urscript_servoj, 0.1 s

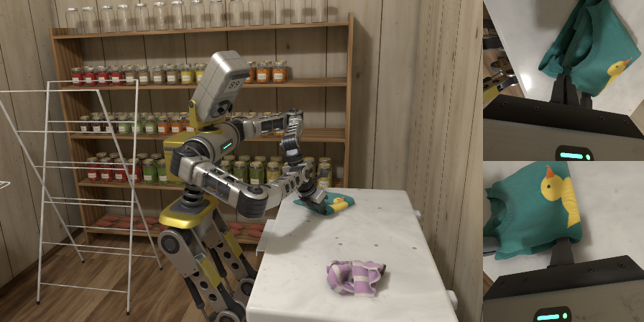R joints 74 22 -86 101 -119 58 -156, 462 65 868, 30 49 -82, 85 -53 0, 0. L joints 96 47 -100 130 -105 79 168, 375 136 905, 25 -5 -97, 96 -12 26, 3. Torso joints 367. Base. Camera 724 -1401 1535, -35 89 -30, 93 36 -4
servoj([1.2880, 0.3806, -1.5084, 1.7578, -2.0707, 1.0099, -2.7169]) # right
rq_move(255) # right
servoj([1.6742, 0.8227, -1.7374, 2.2708, -1.8289, 1.3816, 2.9258]) # left
rq_move(248) # left
set_torso([0.367])
set_base([0.000, 0.000, 0.0000])

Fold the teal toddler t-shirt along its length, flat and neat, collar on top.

servoj([1.2854, 0.3813, -1.5134, 1.7617, -2.0855, 1.0087, -2.7110]) # right
servoj([1.6743, 0.8283, -1.7378, 2.2737, -1.8288, 1.3813, 2.9227]) # left
rq_move(245) # left
set_base([0.000, 0.000, -0.0003])
